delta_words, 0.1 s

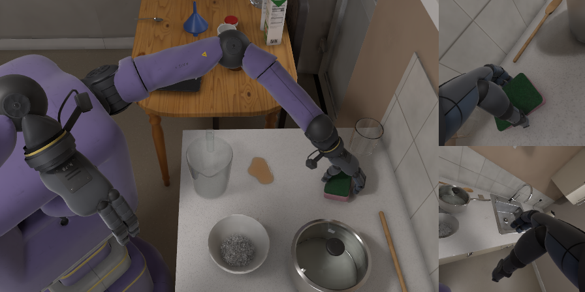R -169 538 293, 0 100 0, 72 0 -69, 83, tips 17 -11 104, 26 92 107, 7 92 107. L 335 941 603, 0 100 0, -94 0 34, 72, tips 17 2 107, 26 -86 107, 7 -86 107. Camera 968, 0 79 61, 100 0 0

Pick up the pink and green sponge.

R right 0 tipaway 0 L down 2 tipaway 0 open 10t500509497i500499499m500499499
